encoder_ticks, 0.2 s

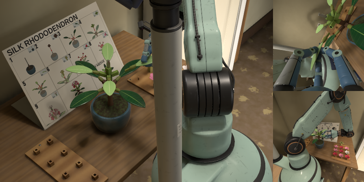R joints 48 40 112 35 102 25, 264 -101 255, -14 97 -19, -21 -21 -95, 0, tips 0 -9 146, 5 5 144, -6 4 145. Torso joints 309. Base. Camera -371 667 1016, 49 -56 -66, -75 -66 0
2589,2507,3318,2449,3204,2330,0,0,-9,146,5,5,144,-6,4,145,309,0,0,2048

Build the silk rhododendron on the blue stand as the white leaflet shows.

2584,2511,3320,2463,3196,2331,17,2,13,131,-16,-9,127,12,-14,129,309,0,0,2048
